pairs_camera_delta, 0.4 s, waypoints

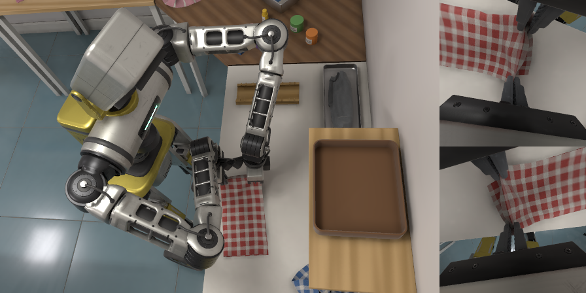R 13 106 1269, 29 47 83, 0 87 -49, 8. L 114 98 1253, 10 49 86, 1 -87 49, 2. Base. Camera 1222, -17 -45 -88

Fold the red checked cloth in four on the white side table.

R: position x=+0 y=-1 z=-2 rotation rx=+0.1 ry=-0.2 rz=+0.1 grip=-4 | L: position x=+0 y=-1 z=-2 rotation rx=+0.1 ry=+0.0 rz=+0.0 grip=-2
